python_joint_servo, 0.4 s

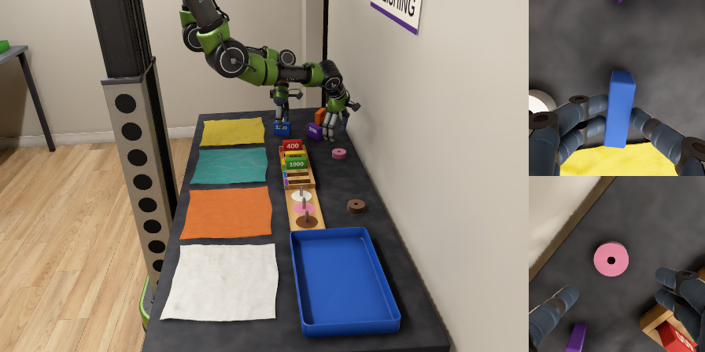R joints -21 14 64 25 -44 139, 551 -3 92, -1 0 -100, -66 -75 0, 74, tips 0 -46 145, 12 44 147, -12 45 147. L joints 10 -6 81 35 -94 59, 373 207 51, 0 0 -100, -30 -95 0, 17, tips 0 19 145, 12 -15 146, -12 -16 146. Torso joints 837. Base. Camera 274 -1376 737, 1 86 -50, 100 -4 -5
right.servo_j([-0.368, 0.245, 1.116, 0.445, -0.776, 2.434])
right.gripper.move(0.074)
right.move_thumb(0.000, -0.046, 0.145)
right.move_index(0.012, 0.044, 0.147)
right.move_middle(-0.012, 0.045, 0.147)
left.servo_j([0.171, -0.111, 1.415, 0.614, -1.647, 1.034])
left.gripper.move(0.017)
left.move_thumb(0.000, 0.019, 0.145)
left.move_index(0.012, -0.015, 0.146)
left.move_middle(-0.012, -0.016, 0.146)
torso.move(0.837)
base.move(0.000, 0.000, 0.000)

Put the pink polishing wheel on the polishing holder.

right.servo_j([-0.368, 0.298, 0.971, 0.430, -0.660, 2.469])
right.move_index(0.012, 0.045, 0.147)
left.servo_j([0.171, -0.113, 1.417, 0.614, -1.648, 1.034])
left.gripper.move(0.002)
left.move_thumb(0.000, 0.008, 0.141)
left.move_index(0.012, -0.005, 0.143)
left.move_middle(-0.012, -0.006, 0.142)
